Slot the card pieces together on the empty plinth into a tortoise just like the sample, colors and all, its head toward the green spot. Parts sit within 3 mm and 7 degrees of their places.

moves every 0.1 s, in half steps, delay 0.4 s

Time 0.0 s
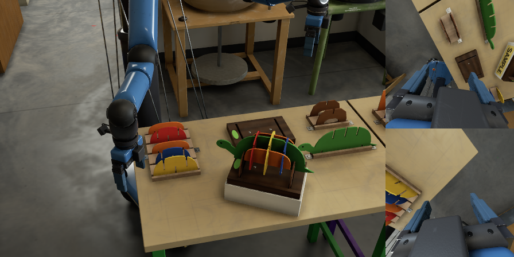C538 R450722477500600500459500409094e456668556 L599679590500600500459500409094e550646648

hold
B500501497
B502504490
B504509480
B506513471
B507517462
B509521453
B511524445
B513527438
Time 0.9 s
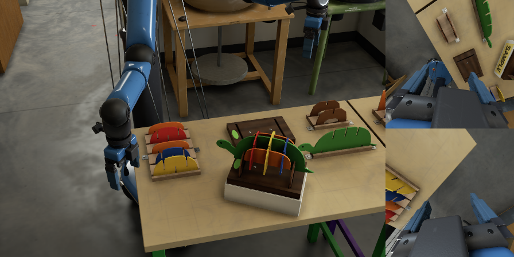C538 R444722479500600500455500411094e454668558 L598679585500600500455500411094e551646646

B514529432
B515531428
B516532425
B517533422
B517533422
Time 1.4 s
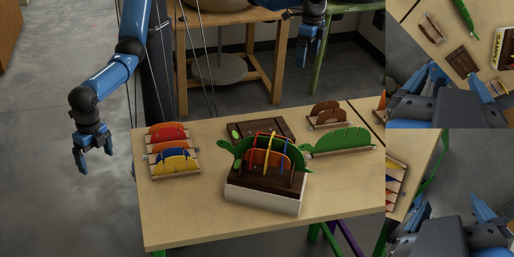C538 R418722496500600500437500422094e445668570 L590679569500600500438500422094e557646638

R500500500 L500500500 B517534422
B516533424
B515531426
B514529431
B513527436
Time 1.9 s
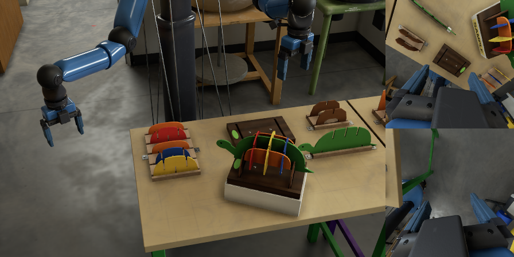C538 R389722528500600500417500444094e435668591 L574679547500600500417500444094e563646623

B512525442
B510522450
B508518458
B507514467
B505510476
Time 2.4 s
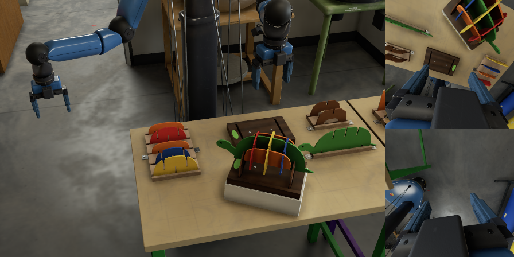C538 R370722564500600499405500468094e432668612 L554679532500600500405500468094e563646609

B502506486
hold
hold
hold
hold
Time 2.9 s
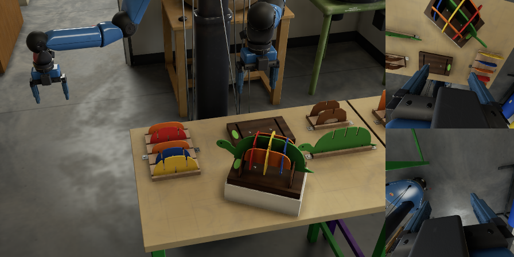C538 R365722582500600500402500481094e433668624 L544680527500600500402500480094e562646601

hold
R507492495500502500460 L511506506496494499460
R518484491500506500460 L524514515492488501460
R538480481498516500460 L543526530487476502460
R561480469496526499500 L561538544483466503500
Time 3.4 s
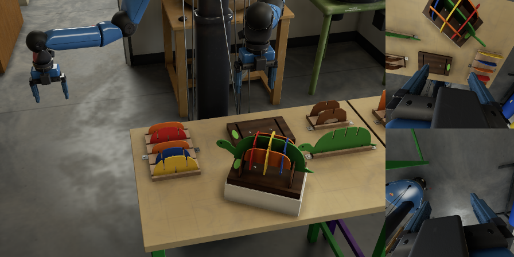C538 R365722583500600500402500481094e433668625 L543679527500600500402500481094e562646601

R588486455496536499460 L579550557481458505460
R604492444496542501460 L590554563481452505460
R609498439496546501468 L592558566484450507467
R609502439494546501500 L591558568488450510500
R609504439494546501500 L589558567492452511500
